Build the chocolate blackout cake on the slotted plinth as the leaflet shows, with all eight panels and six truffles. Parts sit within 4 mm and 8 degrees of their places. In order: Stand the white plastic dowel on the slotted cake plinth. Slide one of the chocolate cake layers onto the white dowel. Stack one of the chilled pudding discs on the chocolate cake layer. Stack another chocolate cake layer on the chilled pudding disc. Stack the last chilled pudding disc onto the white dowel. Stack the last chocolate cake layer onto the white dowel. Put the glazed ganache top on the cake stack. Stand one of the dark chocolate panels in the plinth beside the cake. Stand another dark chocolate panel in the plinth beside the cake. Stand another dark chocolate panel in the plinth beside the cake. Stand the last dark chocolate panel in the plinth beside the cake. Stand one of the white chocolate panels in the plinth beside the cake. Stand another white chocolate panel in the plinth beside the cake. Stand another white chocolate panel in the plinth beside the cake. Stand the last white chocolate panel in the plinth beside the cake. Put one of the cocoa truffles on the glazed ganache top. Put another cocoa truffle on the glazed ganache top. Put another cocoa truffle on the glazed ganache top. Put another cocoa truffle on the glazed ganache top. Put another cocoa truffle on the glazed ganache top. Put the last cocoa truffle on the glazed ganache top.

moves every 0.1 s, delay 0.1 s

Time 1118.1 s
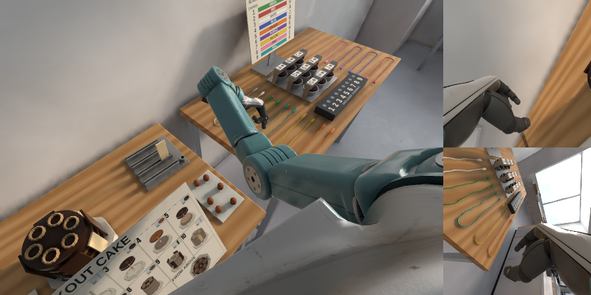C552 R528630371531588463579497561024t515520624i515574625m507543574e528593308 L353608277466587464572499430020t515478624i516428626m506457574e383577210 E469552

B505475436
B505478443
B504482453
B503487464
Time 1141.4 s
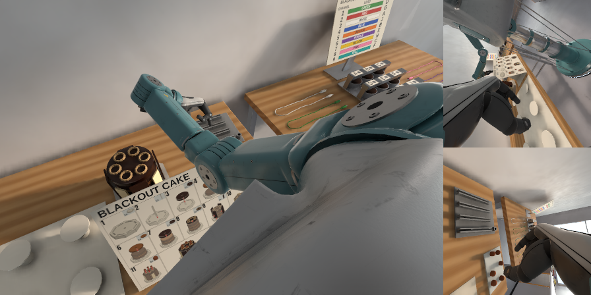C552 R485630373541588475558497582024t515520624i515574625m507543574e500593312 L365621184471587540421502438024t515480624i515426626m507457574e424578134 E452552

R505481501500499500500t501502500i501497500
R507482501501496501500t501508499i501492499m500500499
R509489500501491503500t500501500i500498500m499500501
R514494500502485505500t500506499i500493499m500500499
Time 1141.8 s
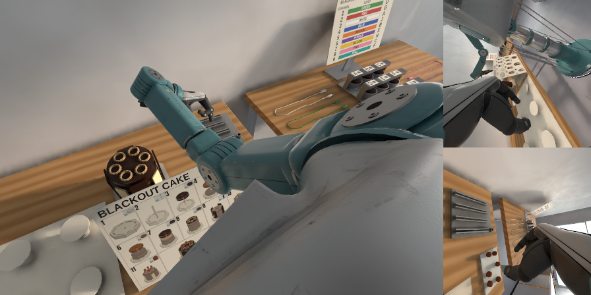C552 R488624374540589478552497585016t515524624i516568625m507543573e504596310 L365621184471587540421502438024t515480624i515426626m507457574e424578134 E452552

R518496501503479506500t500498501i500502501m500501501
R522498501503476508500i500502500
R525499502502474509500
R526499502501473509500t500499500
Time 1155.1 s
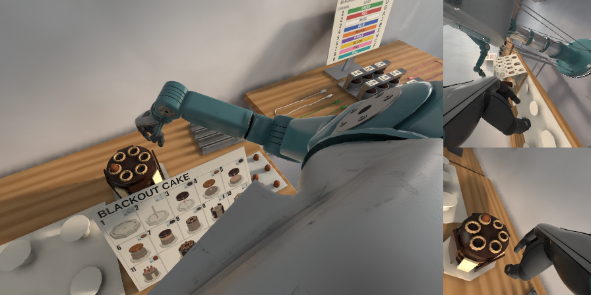C552 R451632362500600501412500548019t515523624i515570625m506544574e545591330 L365621184471587540421502438024t515480624i515426626m507457574e424578134 E452552

R555500510499492499500
R556501508500492499500
R556502506500492500500
R555506504499492500500
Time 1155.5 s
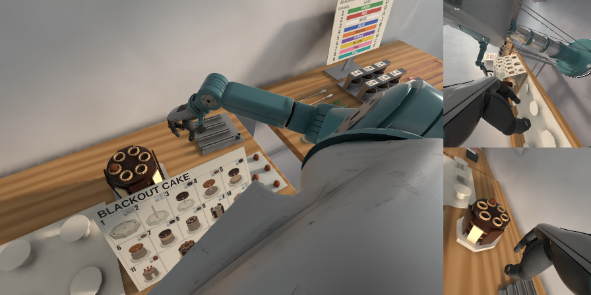C552 R475633366500600501407500537019t515523624i515570625m506544574e567581331 L365621184471587540421502438024t515480624i515426626m507457574e424578134 E452552

R553511502499491500500
R552517499500491500500
R550524496500491500500
R546530493499492499500
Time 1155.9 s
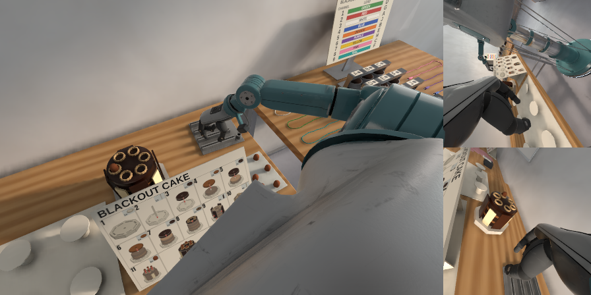C552 R497638366500600500403499525019t515523624i515570625m506544574e583568329 L365621184471587540421502438024t515480624i515426626m507457574e424578134 E452552

R543534491499492499500
R540537490500492500500
R539539489500492500500
R539539488500492500500
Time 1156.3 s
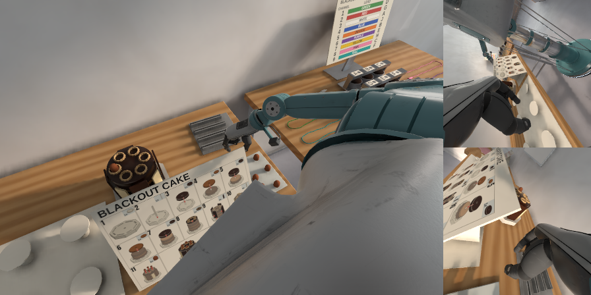C552 R515653363500600500401500513019t515523624i515570625m506544574e589569324 L365621184471587540421502438024t515480624i515426626m507457574e424578134 E452552

R537537489500492499500
R532536491500492499500
R523533494501494500500
R513529496
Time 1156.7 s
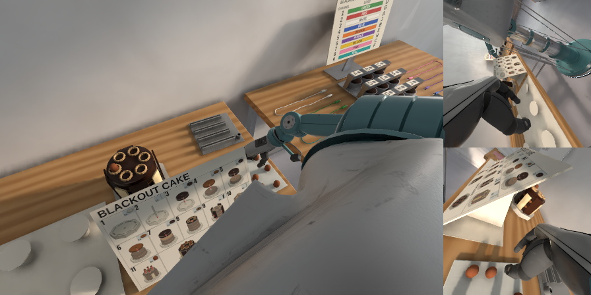C552 R530668358500600499400500502019t515523624i515570625m506544574e588579315 L365621184471587540421502438024t515480624i515426626m507457574e424578134 E452552

R505521498
R501510499500500499500
hold
hold
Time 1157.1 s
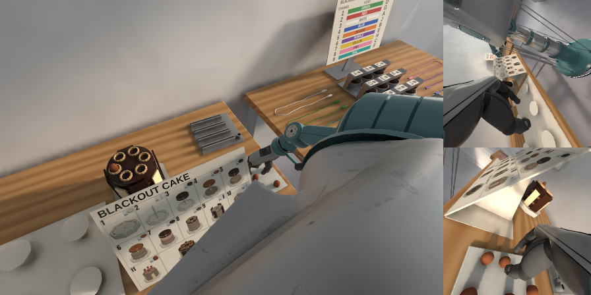C552 R532675358500600500400500501019t515523624i515570625m506544574e586583314 L365621184471587540421502438024t515480624i515426626m507457574e424578134 E452552

R499507500
R499514500
R499516500
R500514500
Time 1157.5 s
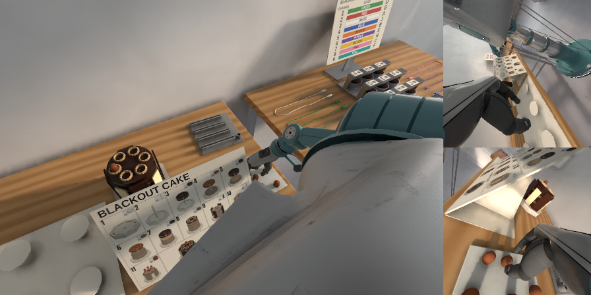C552 R532679358500600500400500501019t515523624i515570625m506544574e582587313 L365621184471587540421502438024t515480624i515426626m507457574e424578134 E452552

R500508501
hold
hold
hold
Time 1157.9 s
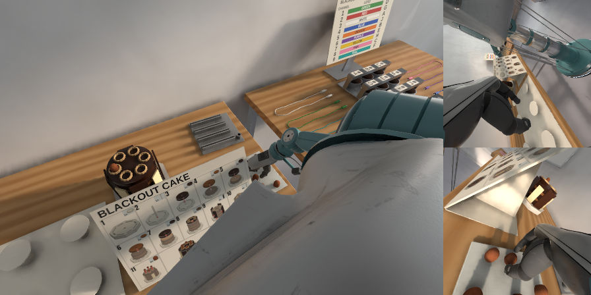C552 R532682358500600500400500501019t515523624i515570625m506544574e581588313 L365621184471587540421502438024t515480624i515426626m507457574e424578134 E452552

Rt500506500i500495500
hold
Ri500495500
Rt500505500i500495500
Rt500504500i500495500
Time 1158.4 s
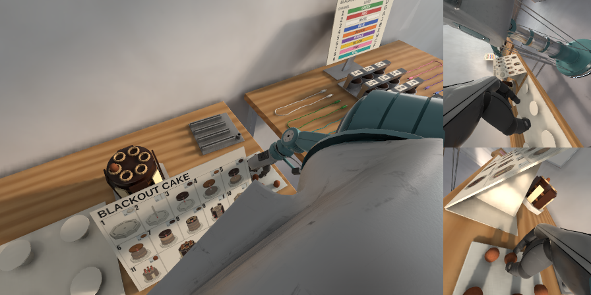C552 R532682358500600500400500501011t515529624i515565625m506544574e581588313 L365621184471587540421502438024t515480624i515426626m507457574e424578134 E452552

Rt500504500i500495500
Rt500503499i500497499
Rt501506498i501493498m500500498
Rt501510496i502490496m500500497
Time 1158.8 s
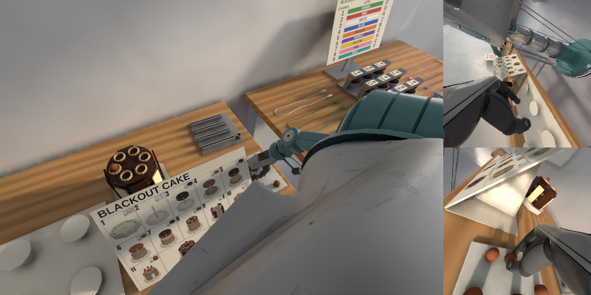C552 R532682358500600500400500501008t515530625i515563626m506544574e581588313 L365621184471587540421502438024t515480624i515426626m507457574e424578134 E452552

Rt501510497
R500494500t501511497i502490497m500500497
R500483500m500500497
R498474501m500500497
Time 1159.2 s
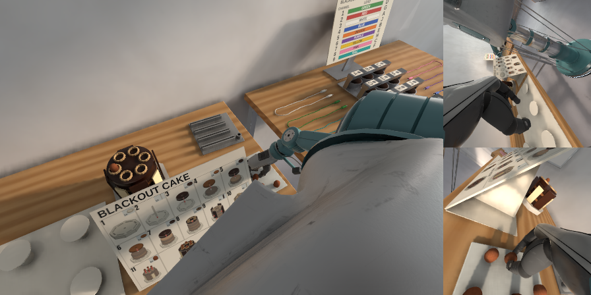C552 R532679358500600500400500501006t515532624i516562625m506544570e583586313 L365621184471587540421502438024t515480624i515426626m507457574e424578134 E452552

R494471502500501500500i501490497m500500497
R486469506500503500500
R476467510500505500500m500500497e505477518
R468464513499507500500e500476523
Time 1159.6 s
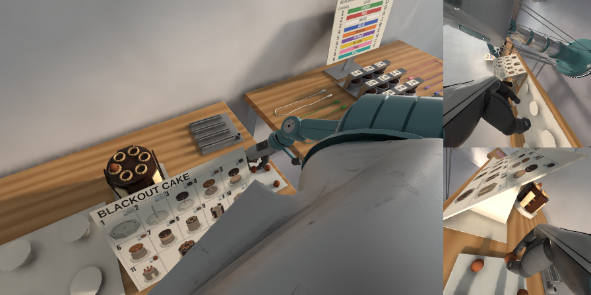C552 R526666360501600500400501505006t515532624i516562625m506544567e588577318 L365621184471587540421502438024t515480624i515426626m507457574e424578134 E452552

R464462515499508501500m500500497e496477524
R463461515500508501500e494479523
R463460515500508500500e491483520
R461461514500509500500m500501498
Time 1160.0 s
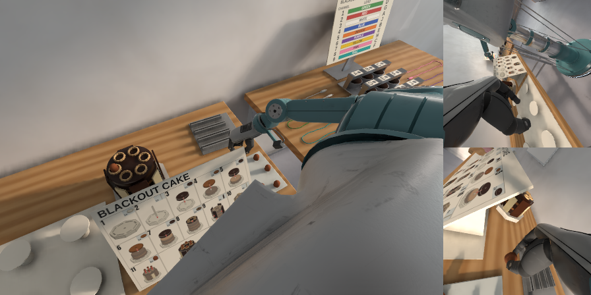C552 R511649366501600500401501516006t515532624i516562625m507544564e586567328 L365621184471587540421502438024t515480624i515426626m507457574e424578134 E452552

R458464513500509501500
R454470511499509501500
R450476509499509501500
R448483506500509500500
